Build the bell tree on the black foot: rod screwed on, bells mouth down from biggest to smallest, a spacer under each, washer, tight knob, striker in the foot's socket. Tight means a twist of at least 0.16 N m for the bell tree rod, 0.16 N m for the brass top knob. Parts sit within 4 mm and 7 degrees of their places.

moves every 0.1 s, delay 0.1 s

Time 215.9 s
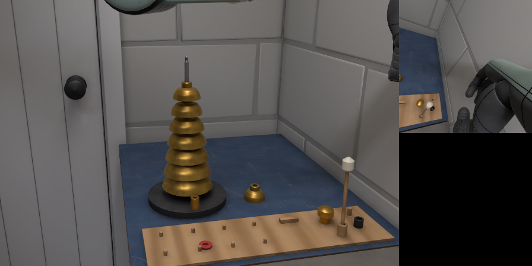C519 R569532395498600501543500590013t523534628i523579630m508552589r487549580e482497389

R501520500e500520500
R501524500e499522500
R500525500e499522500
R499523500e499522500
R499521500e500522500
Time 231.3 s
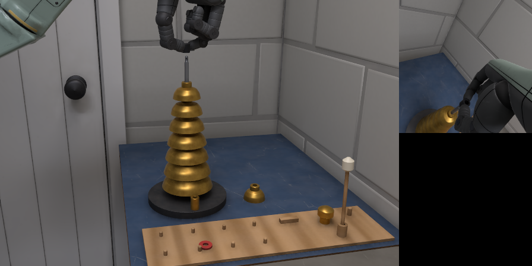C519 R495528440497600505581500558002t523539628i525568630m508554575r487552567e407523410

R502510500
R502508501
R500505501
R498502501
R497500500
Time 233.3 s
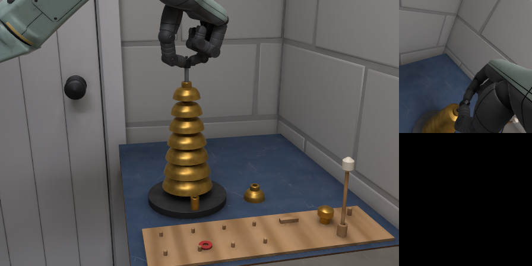C519 R495535440489598516581500558002t523539629i525568630m508554575r487552567e406523407

R499505500507500506500
R499509500504500503500
R499513500
R499512500
R499508500
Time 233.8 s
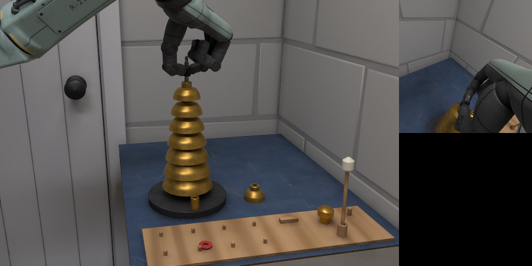C519 R495539440482595525581500559002t523539629i525568630m508554575r487552567e406523406

R500504500
hold
hold
R499500500t501506498i501493496
Rt500502500i500498499
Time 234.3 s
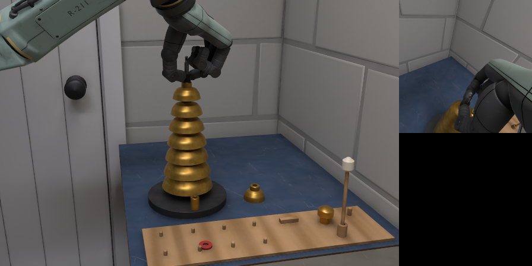C519 R495541440482595525581500558002t523539629i525568630m508554575r487552567e406524406

R500499500t500499500i501500500
R500499499i500501500
R502498497t500499500
R504497494t500499500i499501500
R508495489t500497500i500503500
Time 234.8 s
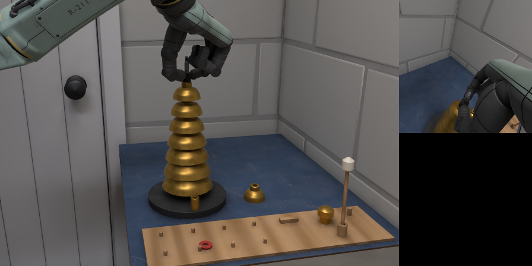C519 R496540439482595525581500559005t523538629i524570631m508554575r487552567e407523406

R512494485t500493501i499508500m500499504r500498503
R515497484499498499500i499508500m500499507r500497507
R518502486497496498500t499498500i499506500m500500507r500497508
R519511492495493497500t499501499m500500507r500499507
R520518498494490495500m500500507r500500505
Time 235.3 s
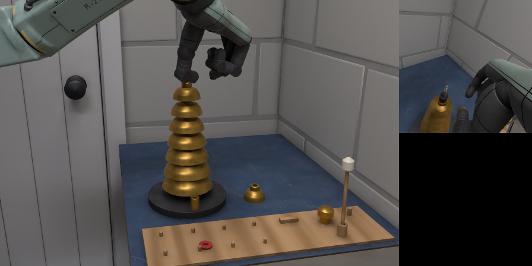C519 R505541431483597520577500564015t523532629i523579631m508553584r487549576e415520403

R519523503493488493500
R518526507492487492500m500500503r500500502
R518527508493487491500
R517528509493487490500
R516529510494487490500
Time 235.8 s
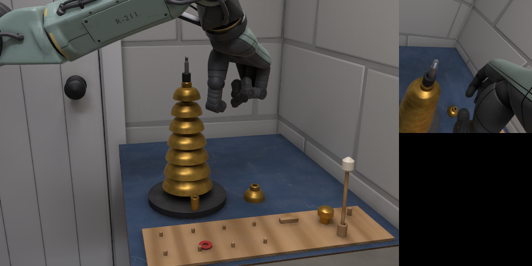C519 R516555434494600504559500581014t522533629i523580631m508552589r487549579e421516406

R516530510494487490500
R516530510495487490500
R516531510495487490500
R515532510496488489500
R514533509497488490500
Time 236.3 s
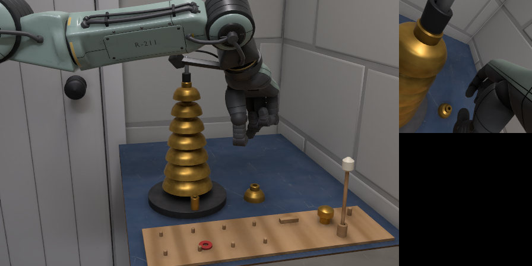C519 R525573439512599495537500593014t522533629i523580631m508552589r487549579e426513409

R511532507497490492500
R508529505498493493500
R505524503500496495500
R503517502500498497500
R500509501
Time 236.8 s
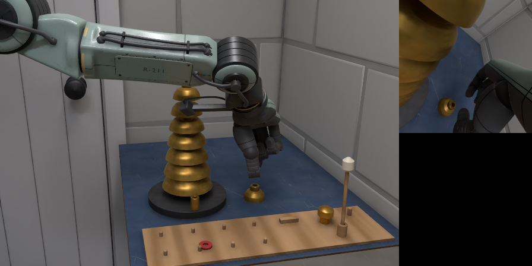C519 R530588441523597494525500597014t522533629i523580631m508552589r487549579e431510410

hold
hold
R500506500
R500512500
R501514500
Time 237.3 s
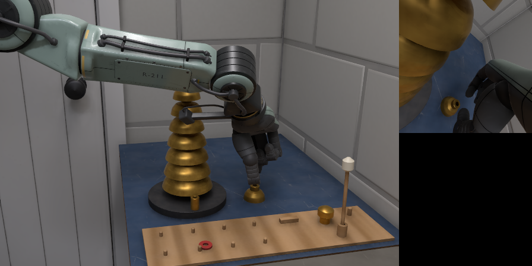C519 R530591441523597494525500597014t522533629i523580631m508552589r487549579e432509410

R501514500
R500512500
R499509500
hold
R500501500
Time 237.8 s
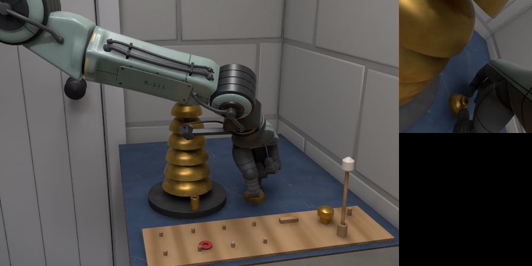C519 R530596442523597494525500597014t522533629i523580631m508552589r487549579e434507410

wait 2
Rt500502500i500498500
Rt500505500i500495500
Ri501495500
Ri501495500
Ri501495500
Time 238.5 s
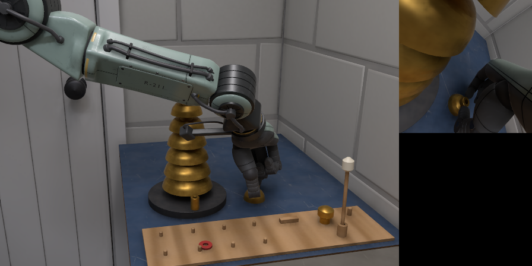C519 R530596442523597494525500597007t522537629i524575631m508552589r487549579e435507410

Rt500497500i500495500
Ri500495500
Ri500494500
Rt500505498i500497498m500500499r500500499
Rt501510496i501495496m500500496r500500496
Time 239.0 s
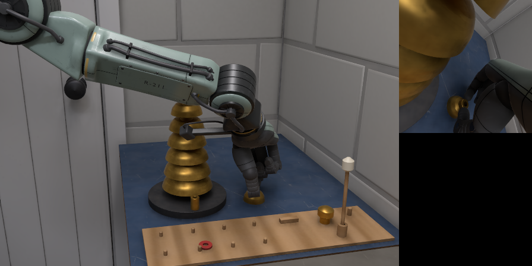C519 R530596442523597494525500597007t522535629i524569631m508552589r487549579e435507410

Rt501513495i502492494
R500497500t501511496m500500496r500500496
R500492500i502491496m500500496r500500497
R500485500t501506498i501494498m500500496r500500497
R500478500t501503499i500496499m500500496r500501497
